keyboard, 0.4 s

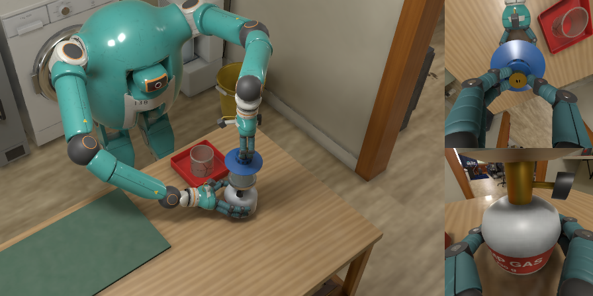R 94 1425 1174, 94 25 24, 25 -2 -97, 100, tips 0 -56 147, 12 62 147, -12 61 148. L 98 1203 1173, 0 100 0, -12 0 99, 22, tips 0 20 146, 12 -19 147, -12 -19 146. Base. Camera 1469, 2 71 70, 100 -3 0

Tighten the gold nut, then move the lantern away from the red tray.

R> x15 L> z17 thumb 0 7 0 index 0 -8 0 middle 0 -8 0
